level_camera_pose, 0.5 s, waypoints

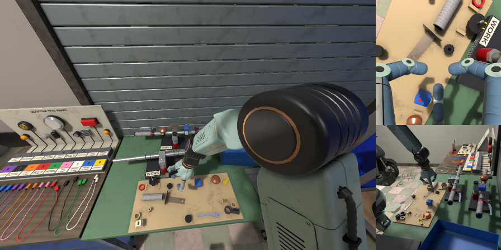R -49 616 304, -33 94 -5, -8 2 100, 37, tips 0 -27 133, 23 13 132, -23 13 132. Base. Camera 740, 0 64 77, 100 0 0
R488654326467594495492502600037t500500500i500500500m500500500 B500500500

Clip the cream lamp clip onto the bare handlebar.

R463660303490600499441495580037t500501500i499500500m501500500
